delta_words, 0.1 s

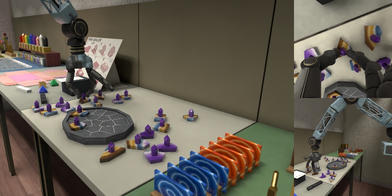R -285 279 998, 4 100 1, 95 -5 31, 13, tips 0 -18 176, 30 124 157, 0 18 178, -30 125 157. Base. Camera 1171, 0 29 96, 100 -1 0

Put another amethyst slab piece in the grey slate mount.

R right 1 up 8 near 2 tipaway 0 close 13t500512495i500493506m500482492r500493506 B500500500
